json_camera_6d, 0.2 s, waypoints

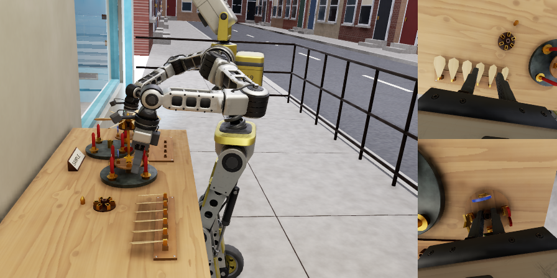R -402 -29 1830, -23 94 25, -33 -32 89, 17. L -209 77 1090, -26 92 30, -6 -32 94, 40. Base. Camera 610, 5 -94 -33
{"right": {"position": [-0.402, -0.029, 1.830], "rotation": [-0.916, -0.123, -0.381, -0.326, -0.322, 0.889], "gripper": 0.017}, "left": {"position": [-0.209, 0.077, 1.090], "rotation": [-0.964, -0.229, -0.137, -0.058, -0.323, 0.945], "gripper": 0.040}, "base": [0.000, 0.000, 0.000]}

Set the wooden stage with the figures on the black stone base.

{"right": {"position": [-0.402, -0.030, 1.830], "rotation": [-0.916, -0.123, -0.382, -0.327, -0.325, 0.888], "gripper": 0.000}, "left": {"position": [-0.209, 0.076, 1.090], "rotation": [-0.964, -0.229, -0.137, -0.058, -0.323, 0.945], "gripper": 0.040}, "base": [0.000, 0.000, 0.000]}
